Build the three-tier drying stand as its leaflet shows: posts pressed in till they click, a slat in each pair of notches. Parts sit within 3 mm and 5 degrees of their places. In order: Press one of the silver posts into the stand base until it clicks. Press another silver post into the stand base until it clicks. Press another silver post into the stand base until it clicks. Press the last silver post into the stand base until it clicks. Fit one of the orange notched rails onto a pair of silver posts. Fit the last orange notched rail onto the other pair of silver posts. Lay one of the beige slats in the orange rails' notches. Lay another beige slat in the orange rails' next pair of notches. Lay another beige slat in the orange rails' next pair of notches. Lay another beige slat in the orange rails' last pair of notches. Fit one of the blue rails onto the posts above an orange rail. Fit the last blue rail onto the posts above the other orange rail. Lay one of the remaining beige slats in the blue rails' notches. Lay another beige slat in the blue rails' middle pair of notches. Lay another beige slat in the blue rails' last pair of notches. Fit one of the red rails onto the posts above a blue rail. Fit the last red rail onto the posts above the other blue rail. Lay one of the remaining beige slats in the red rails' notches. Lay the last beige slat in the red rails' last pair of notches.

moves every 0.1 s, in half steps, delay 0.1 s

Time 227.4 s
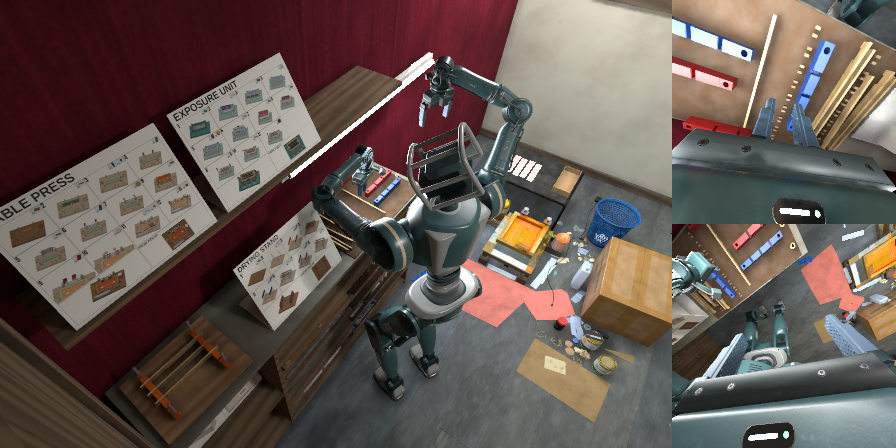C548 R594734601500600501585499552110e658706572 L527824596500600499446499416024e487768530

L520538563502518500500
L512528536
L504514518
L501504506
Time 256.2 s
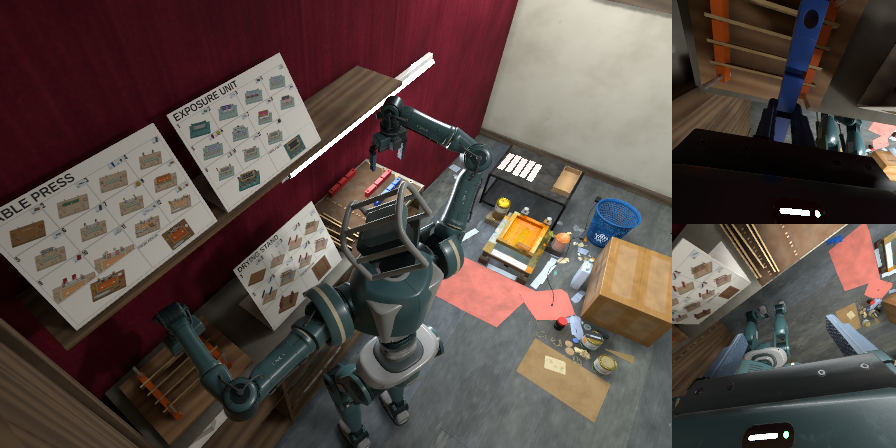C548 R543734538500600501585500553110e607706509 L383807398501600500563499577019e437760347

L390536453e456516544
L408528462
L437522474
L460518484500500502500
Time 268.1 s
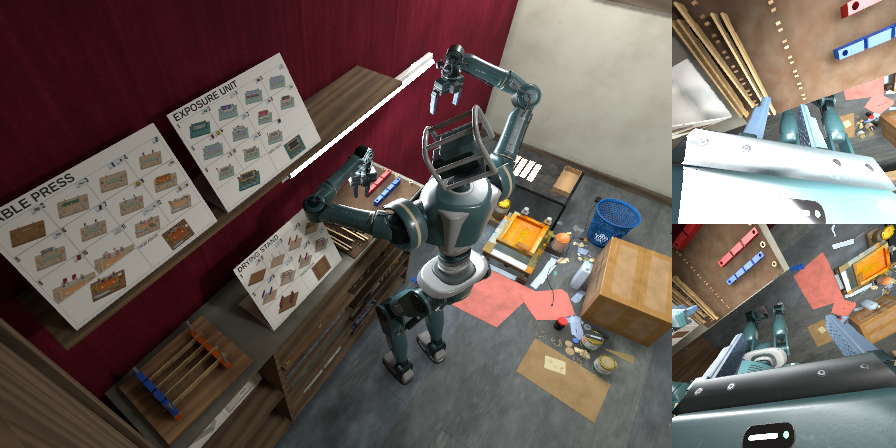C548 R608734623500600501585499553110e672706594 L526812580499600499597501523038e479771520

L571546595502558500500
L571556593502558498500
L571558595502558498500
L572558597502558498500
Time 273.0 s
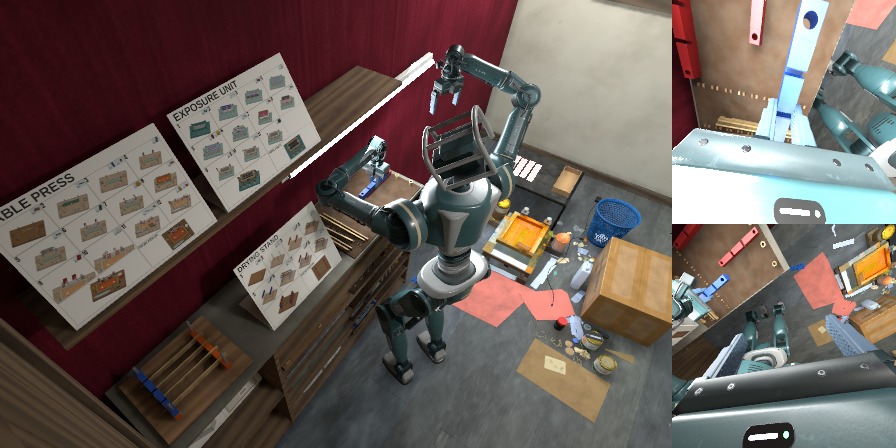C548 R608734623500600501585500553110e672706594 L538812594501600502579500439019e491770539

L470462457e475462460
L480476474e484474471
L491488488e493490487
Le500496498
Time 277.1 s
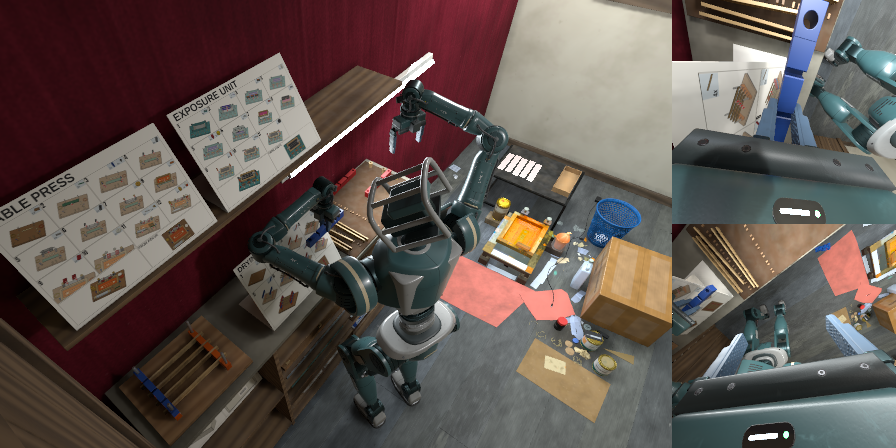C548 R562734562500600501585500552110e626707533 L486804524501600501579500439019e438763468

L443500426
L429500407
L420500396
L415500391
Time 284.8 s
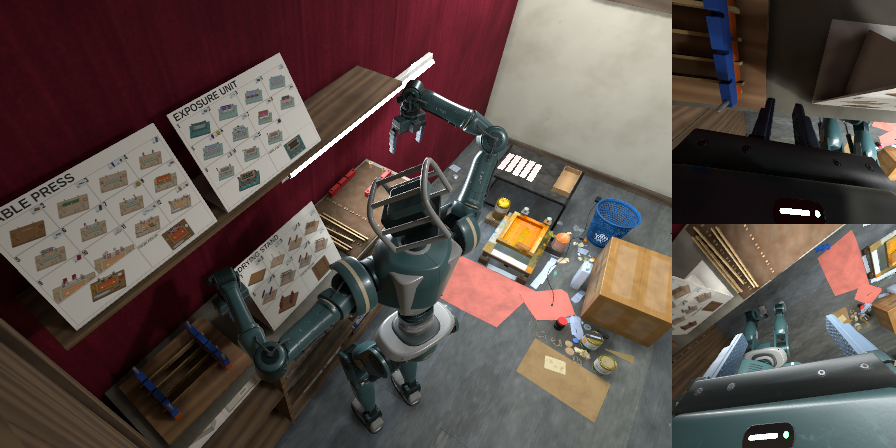C548 R562734562500600501585499552110e626707533 L415814437498600499573502569025e454766373

L599482597500512498500
L594492607499512496500
L591498609500510498500
L583500601500508498500
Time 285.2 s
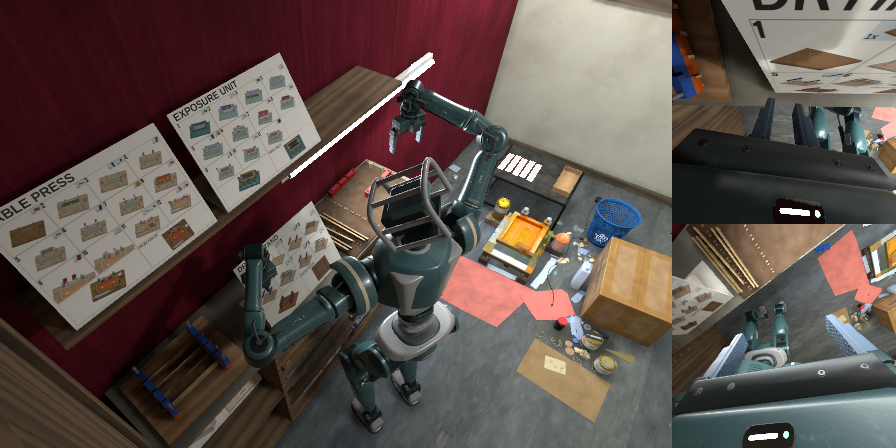C548 R562734562500600501585499552110e626706533 L435810458499600499578502563025e445766382

L569500585500508498500
L550500563502506498500
L531502540
L514502519
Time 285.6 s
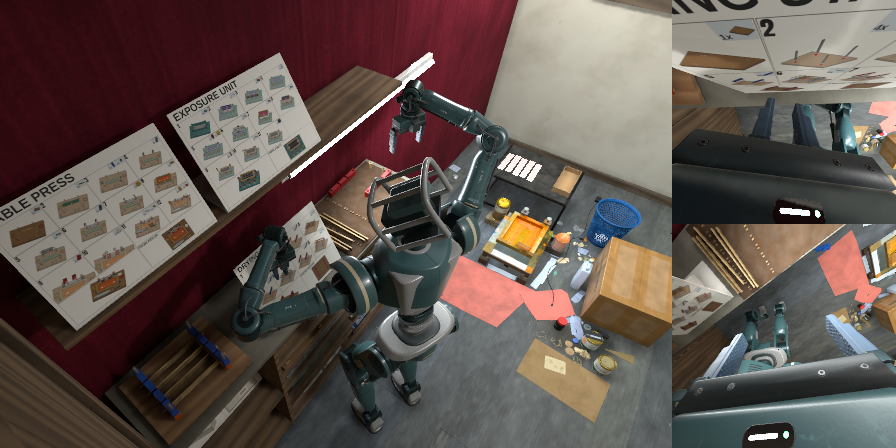C548 R562734562500600501585499552110e626706533 L448810474499600499581501559025e434767402

hold
L500500500
hold
hold
B501497500
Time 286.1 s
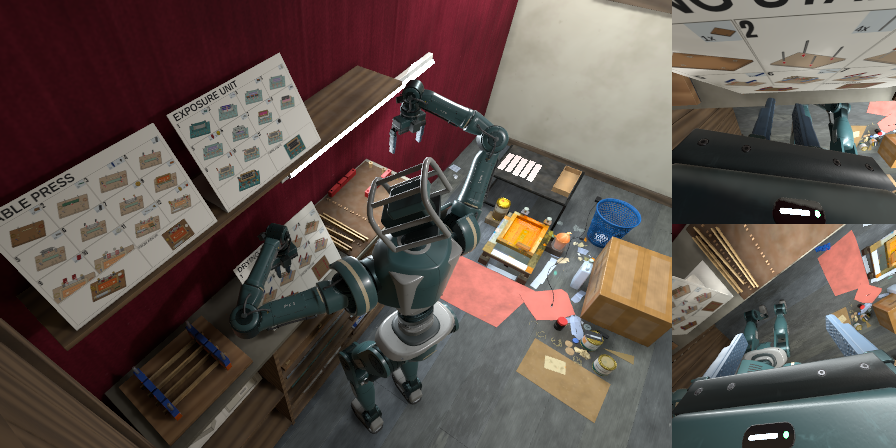C548 R562734562500600501585499552110e626706533 L449810476500600499581501559025e433768404

B503491500
B506485500
B508479500
B510474500
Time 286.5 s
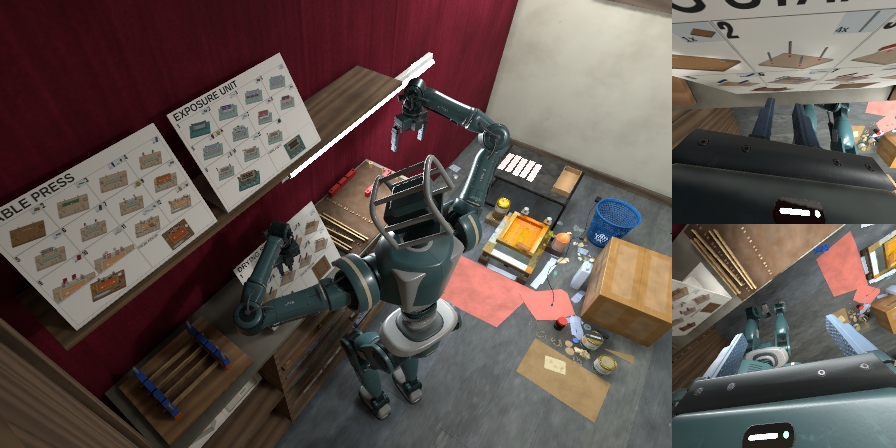C548 R565734565500600501585499552110e628706536 L452810479500600499581501559025e435768407

B511470500
B512467500
B513465500
B514464500
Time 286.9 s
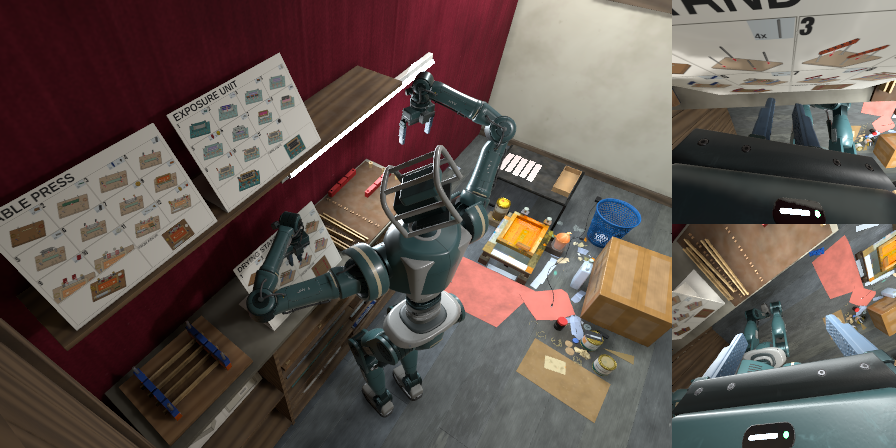C548 R573734576500600501585499552110e636706546 L460810490500600499581501559025e443768417

B514464500
B513465500
B512466500
B511470500
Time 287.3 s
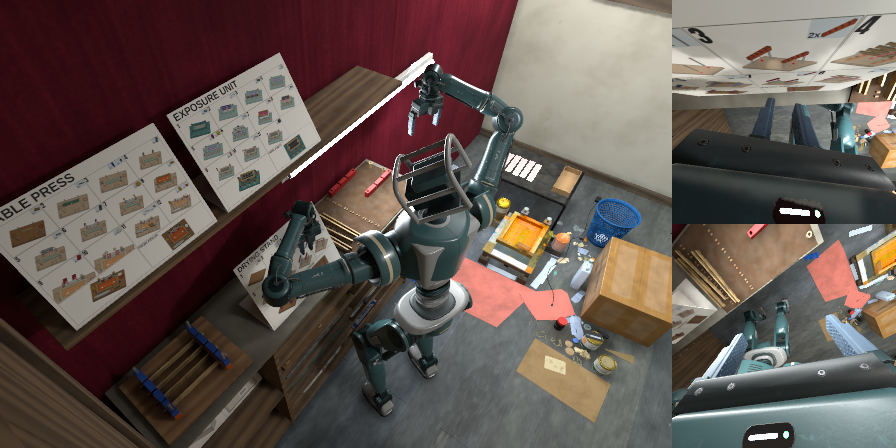C548 R583734589500600501585500552110e646706559 L470810503500600499581501559025e452768430

B510474500
B508479500
B506484500
B503491500
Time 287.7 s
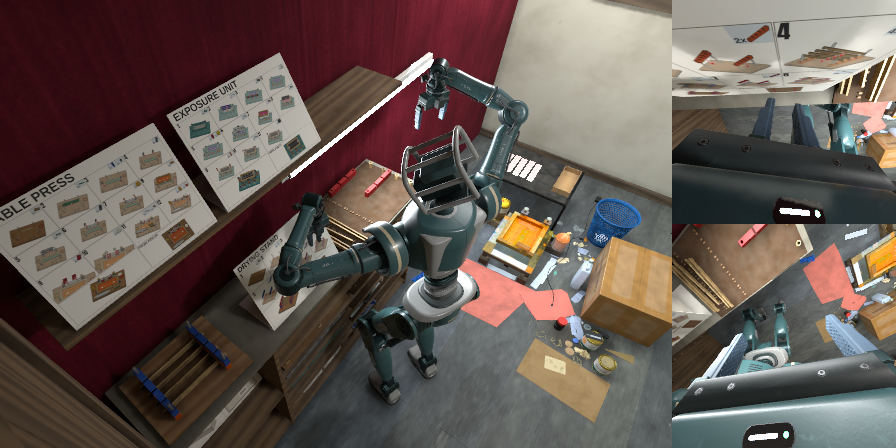C548 R590735598500600500585500552110e653706569 L477810512500600499581501559025e460768440

hold
hold
hold
hold
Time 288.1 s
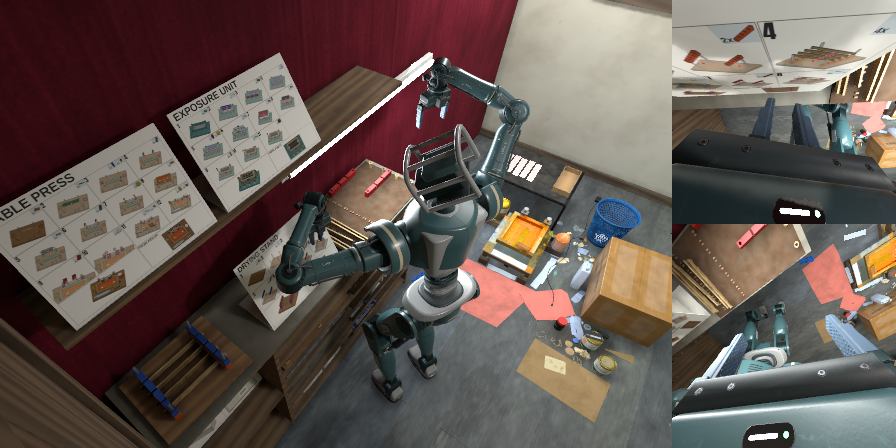C548 R591734599500600501585499552110e655706571 L478810513500600499581501559025e461768442

hold
hold
hold
L511500514
L525500531
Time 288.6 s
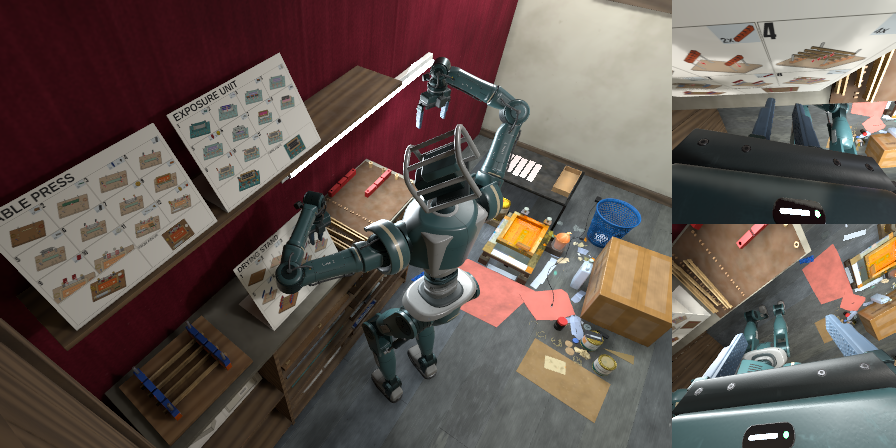C548 R591734599500600501585499552110e655706571 L478810513500600499581501559025e461768442

L543500556
L557500576
L572500595
L578500608
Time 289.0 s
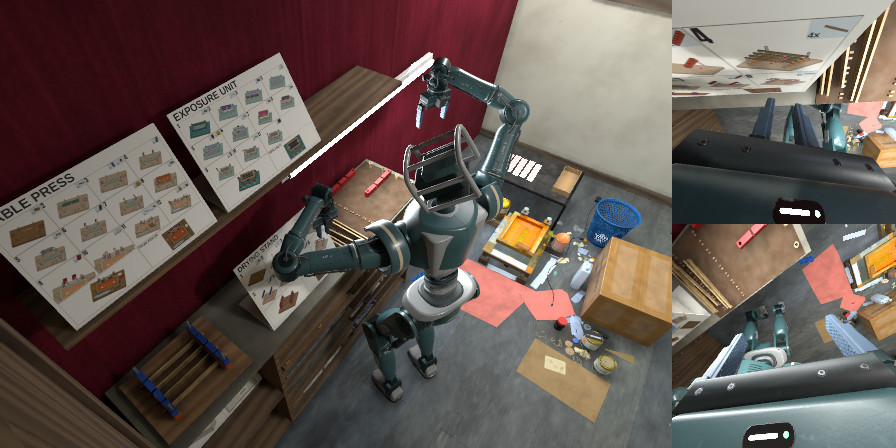C548 R591734599500600501585499552110e655706571 L486810524500600499581501559025e458769457

L578500614500506500500e510496651
L569500614502514500500
L552500608502532500500
L533502595502548500500
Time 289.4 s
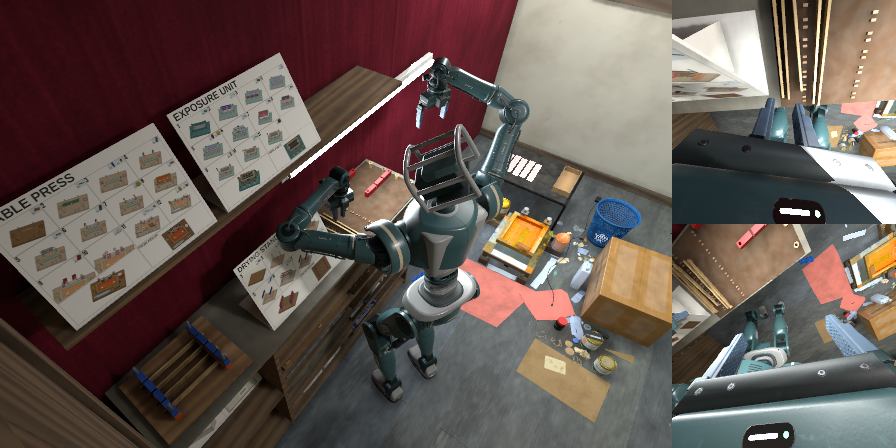C548 R591734599500600501585499552110e655706571 L502810547500600499583501555025e459769488

L516504585502558498500
L507508578502562498500
L502518575502562498500
L500530576502562500500
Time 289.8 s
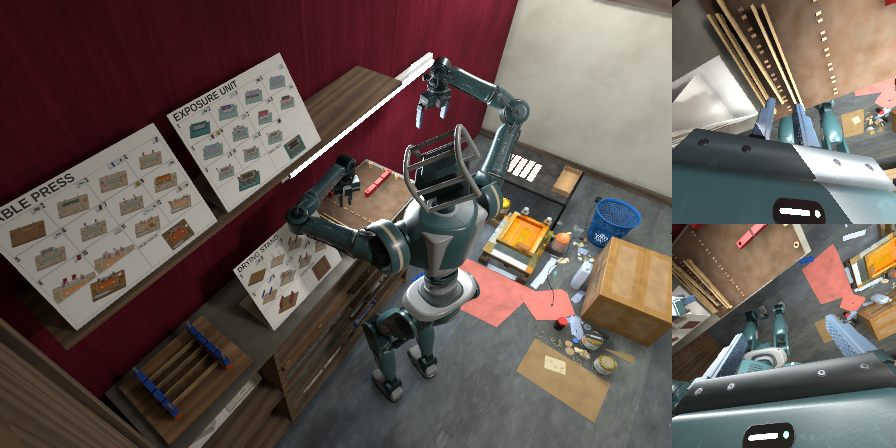C548 R591734599500600501585499552110e655706571 L507811566500600499598500520025e466769505

L498544578502560500500
L498558578502560500500
L499568574502560500500
L501570569502560500500
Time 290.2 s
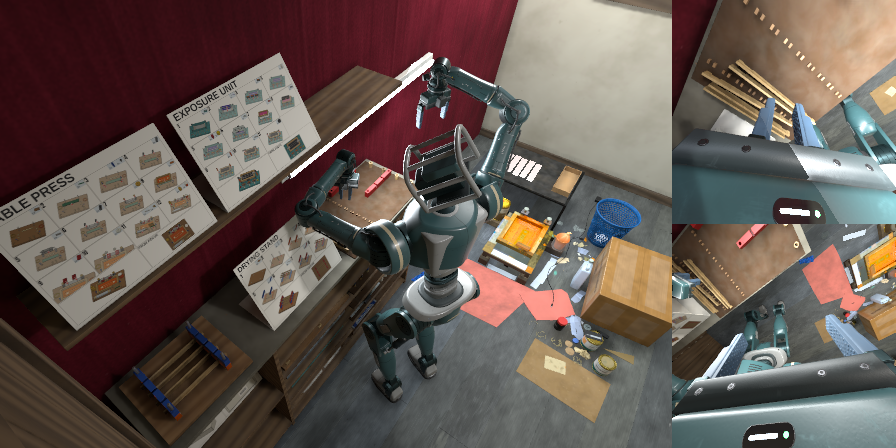C548 R591734599500600501585499552110e655706570 L507820582500600499597500477025e474773516

L498558556502554500500
L497546544502544500500
L497538531502526500500
L497530523
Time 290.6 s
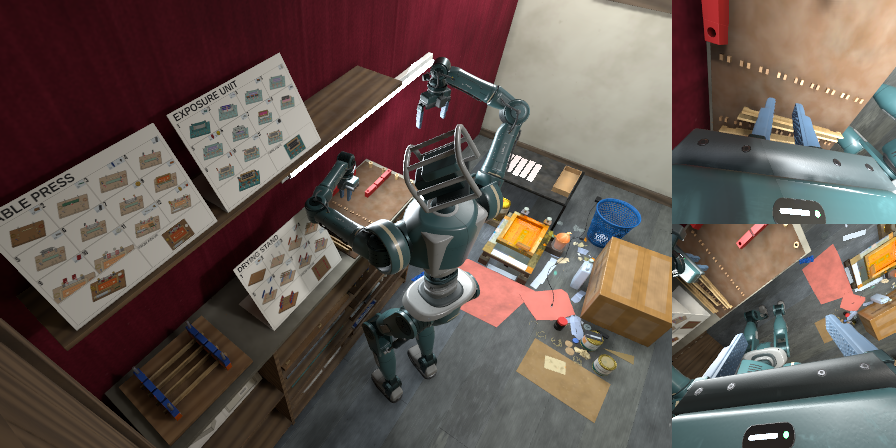C548 R591734599500600501585499552110e655706571 L508832594500600499581499442025e482777524

L497516515
hold
L500502500
hold
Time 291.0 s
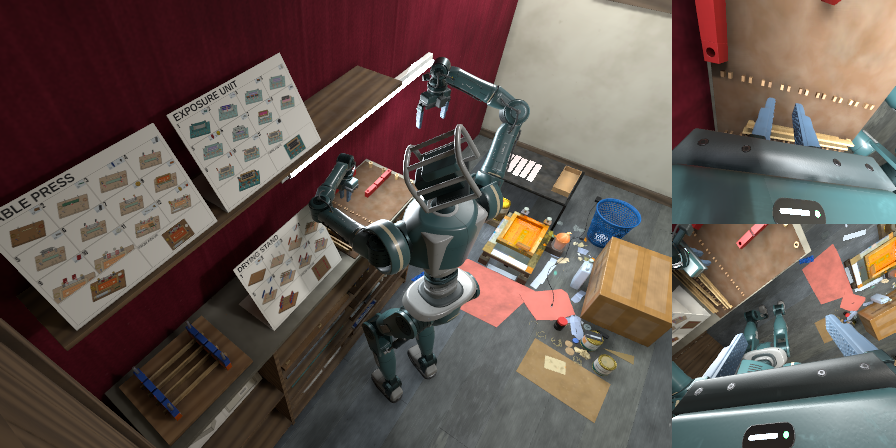C548 R591734599500600501585499552110e655706571 L507836597500600500579500439025e484779527

hold
hold
hold
L502516502498500502500
L505534505497500507500
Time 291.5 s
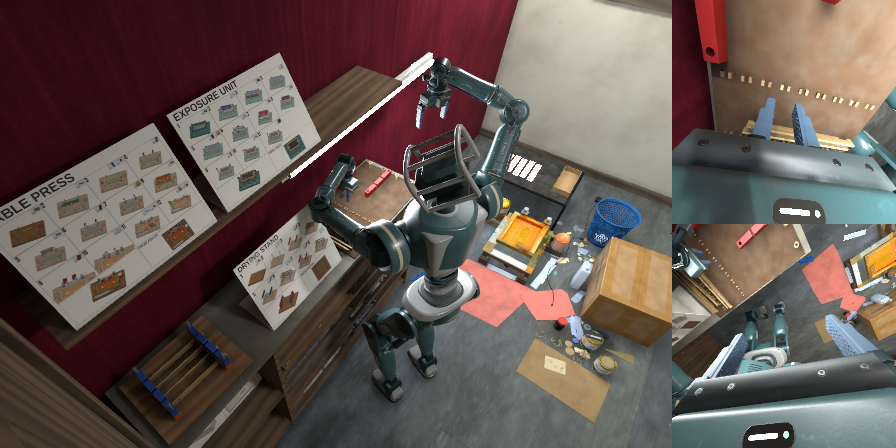C548 R591734599500600501585499552110e655706571 L507837597500600500579500439025e484779526

L507554505
L503564503499500504500
L500558500
L500540500
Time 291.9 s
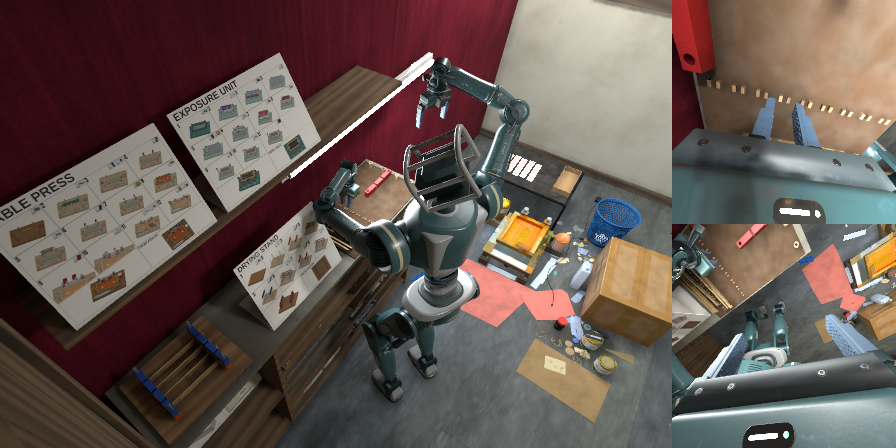C548 R591734599500600501585499552110e655706571 L508848598496600498579502439025e487783528

L500524500
L500516500
L500510500
L500504500
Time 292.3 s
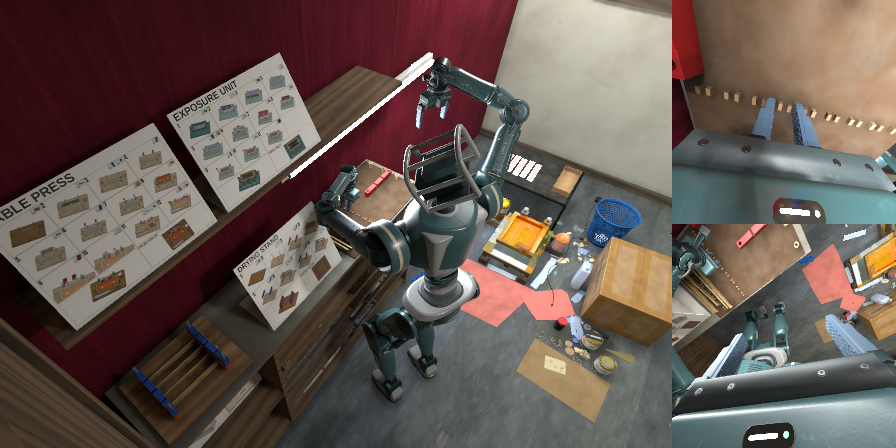C548 R591734599500600501585499552110e655706571 L508853598496600498579502439025e489786528

hold
L500500500500500500474
hold
L500500500
hold
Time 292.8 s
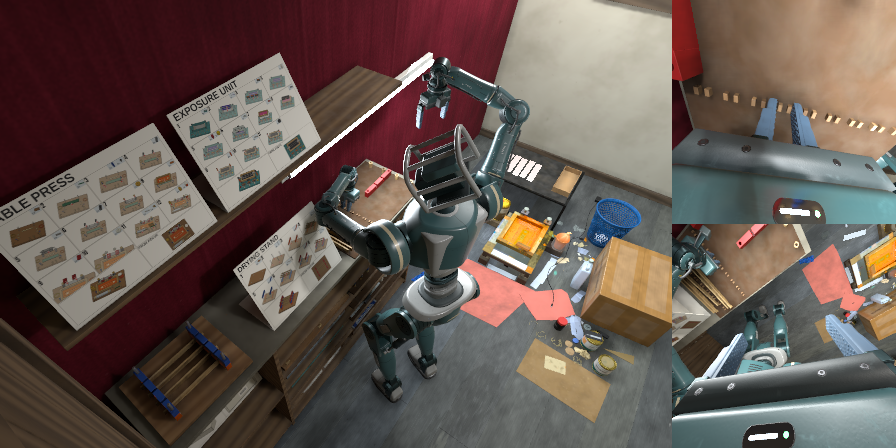C548 R591734599500600501585499552110e655706571 L508854598496600498579502439018e489786528

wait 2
L504500501
L511500502
L521500502
L529500504
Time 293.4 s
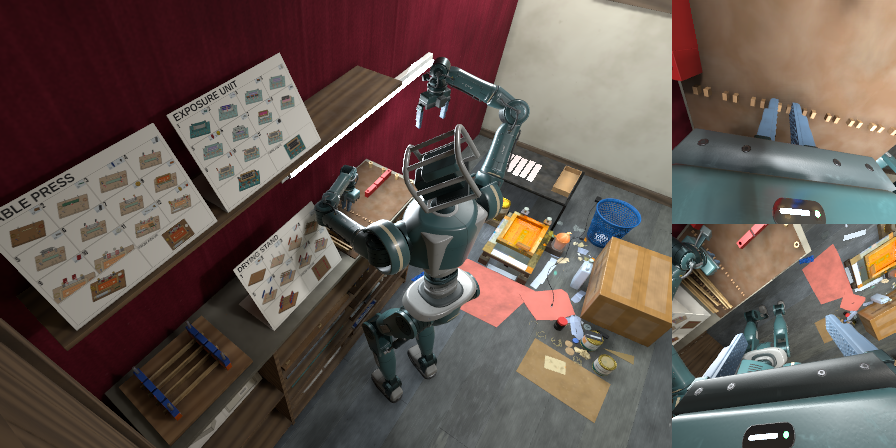C548 R591734599500600501585499552110e655706571 L509854598496600498579502439017e489786529

L533500503
L533500503
L531500502
L529500502
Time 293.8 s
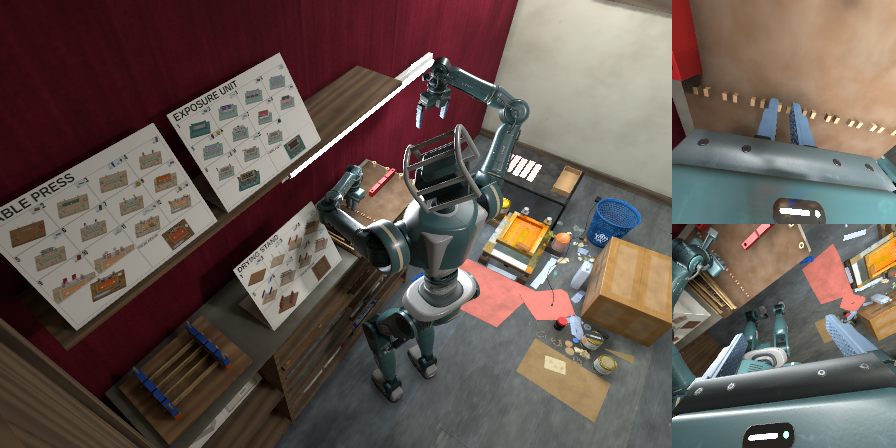C548 R591734599500600501585499552110e655706571 L514854599496600498579502439017e491787530

L525500501
L519500502
L513500501
hold
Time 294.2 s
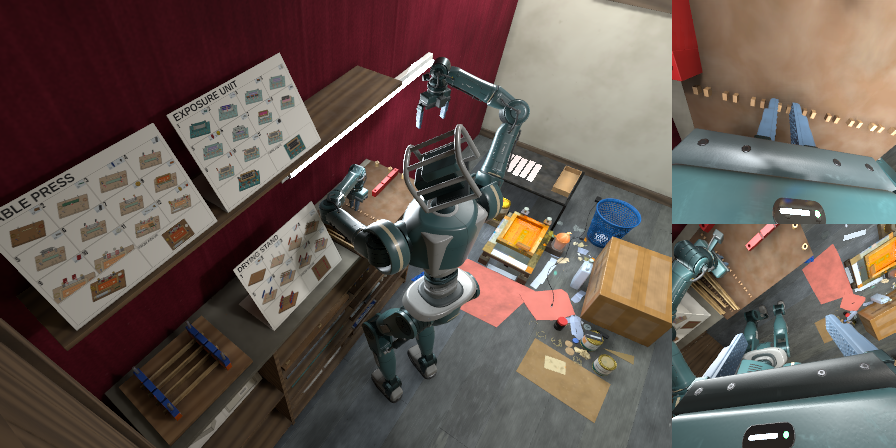C548 R591734599500600501585499552110e655706571 L518854599496600498579502439017e493787531

hold
L500500500500500500500
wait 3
L500500500500500500510
L500500500500500500506
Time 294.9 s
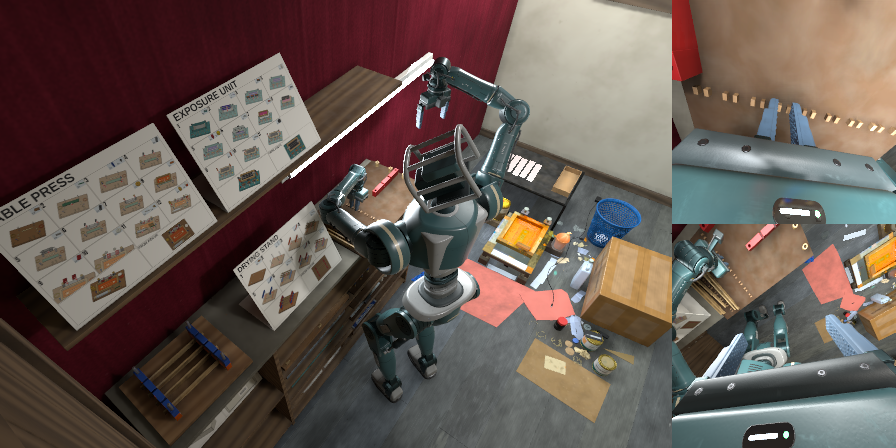C548 R591734599500600501585499552110e655706571 L518854599496600498579502439017e493787531

hold
L500500500
hold
hold
L504482499500502500500
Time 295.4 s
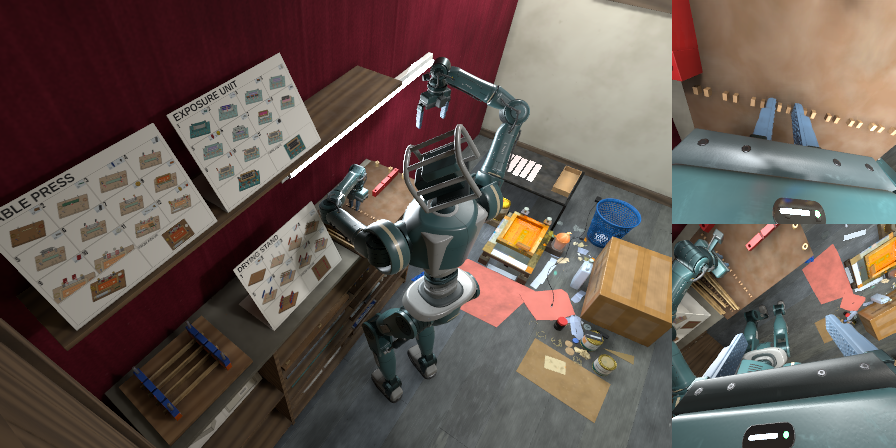C548 R591734599500600501585499552110e655706571 L518854599496600498579502439023e493787531

L504460499500502500491
L498434502
L495422505
L493432508
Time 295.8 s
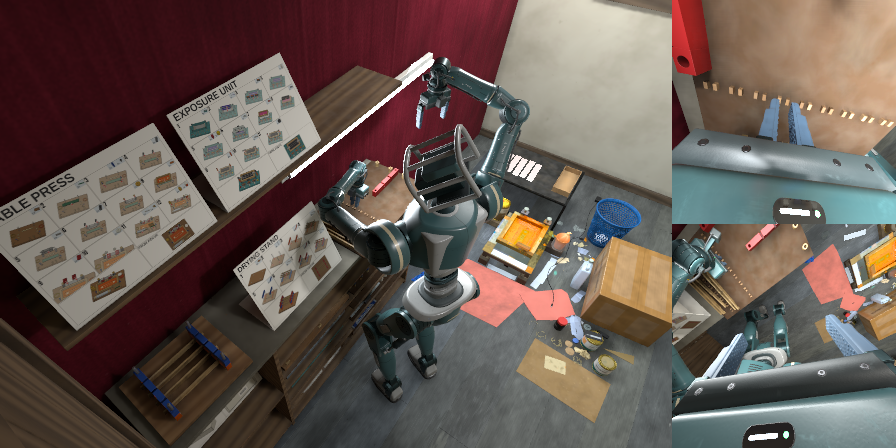C548 R591734599500600501585499552110e655706571 L518846599496600498579502438014e492783531

L495454505
L497478503
hold
hold
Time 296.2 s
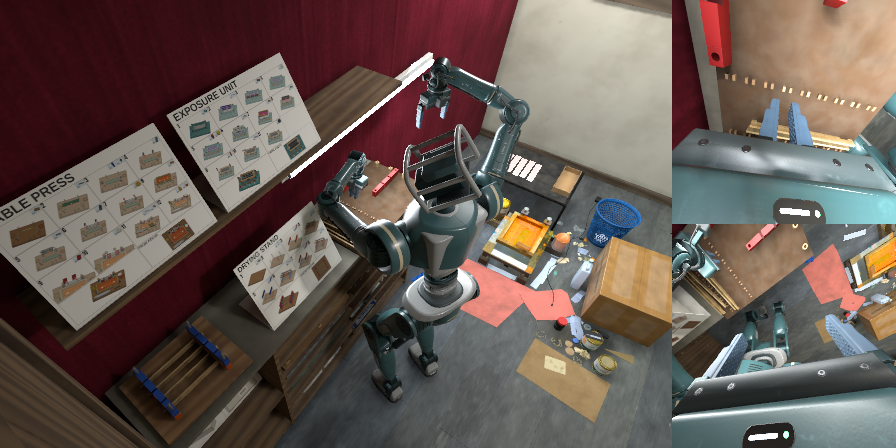C548 R591734599500600501585499552110e655706571 L517835600496600498579502438014e491778532

L500500500
hold
B501497500
B503492500
B505486500
B507481500
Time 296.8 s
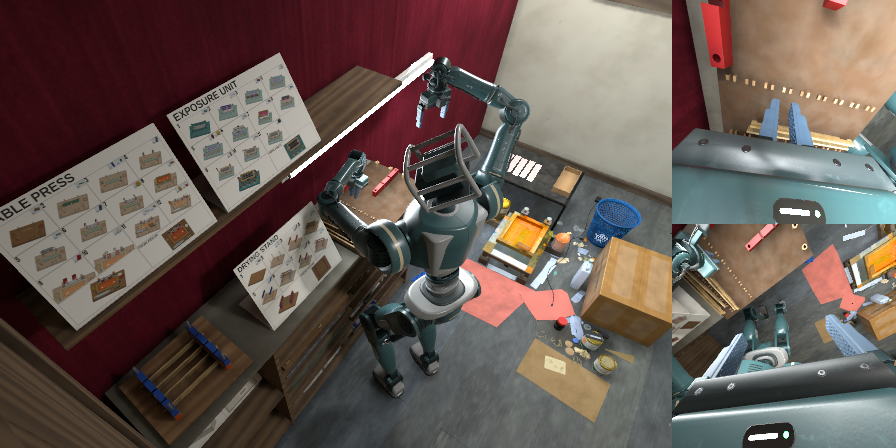C548 R592734600500600501585499552110e656706572 L518835601496600498579502439014e492778533

B509476500
B511472500
B512468500
B512466500
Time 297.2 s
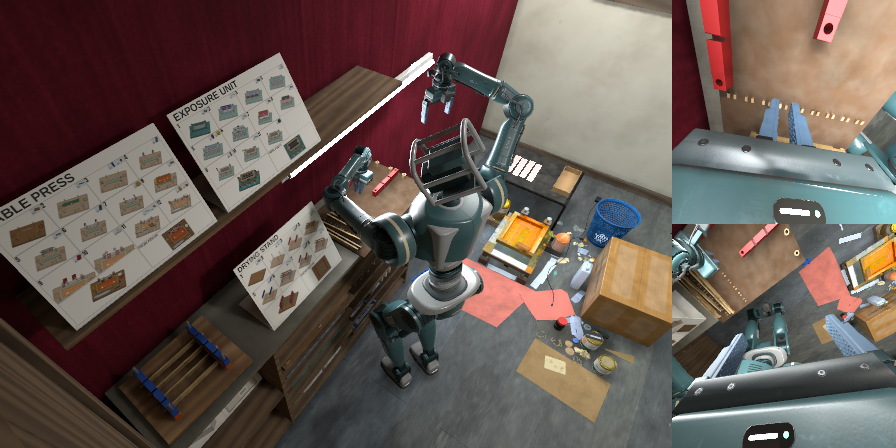C548 R598734608500600501585499552110e662706580 L524835609496600498579502439014e498778541

B513464501
B514463501
B514462500
B513463500
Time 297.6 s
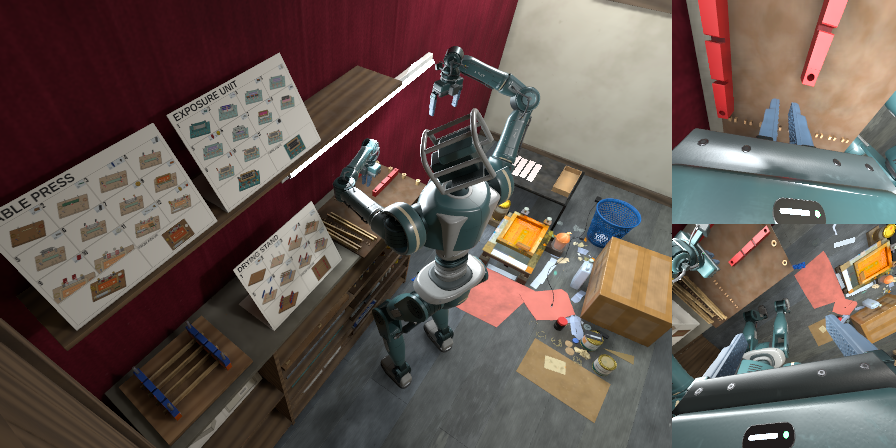C548 R608734621500600501585499553110e672706593 L534835622496600498579502439014e508778554

B513465500
B512469500
B511472500
B509476500
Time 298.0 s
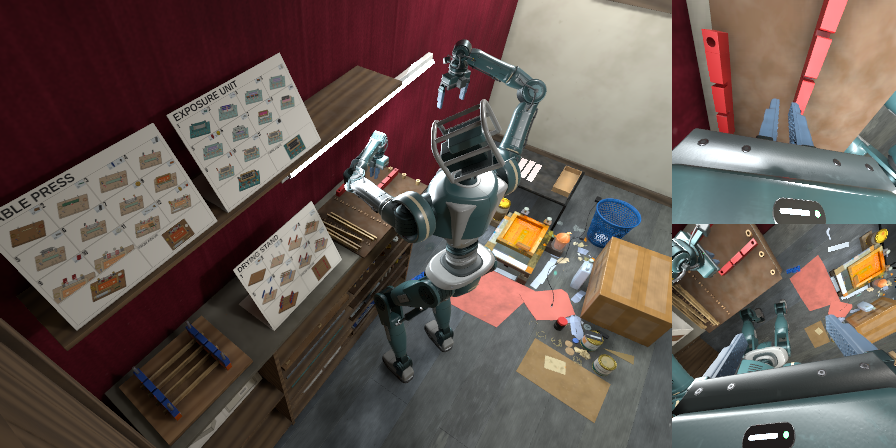C548 R618734634500600501585500552110e681706605 L543835635496600498579502439014e518778566

B507480500
B505485500
B503491500
hold
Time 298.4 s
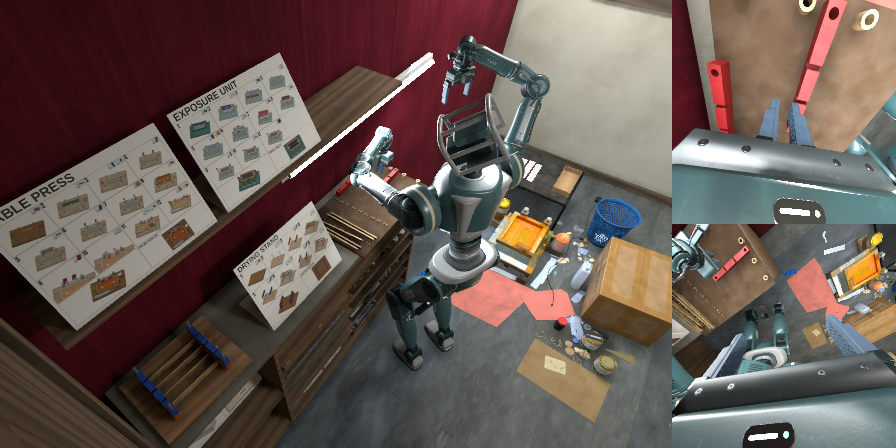C548 R623734641500600500585500552110e687707613 L549835642496600498579502439014e523778574

hold
hold
hold
hold
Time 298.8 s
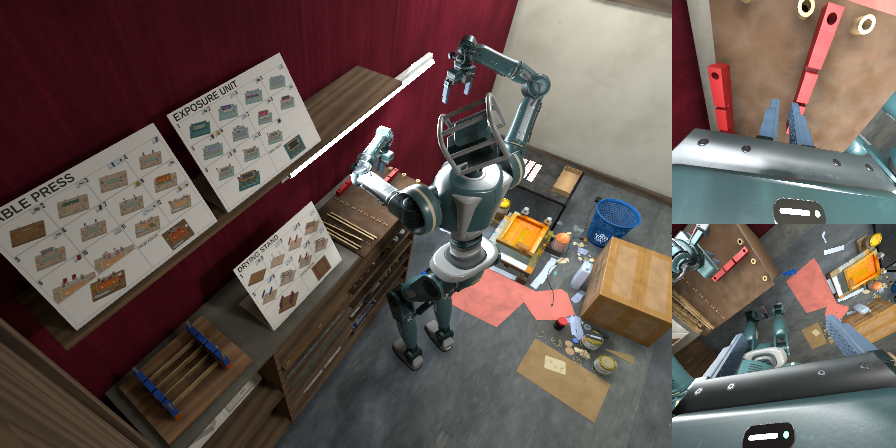C548 R623734642500600501585499552110e687706613 L549835642496600498579502439014e524778574

hold
hold
L492500490500494500500
L482498475500484500500
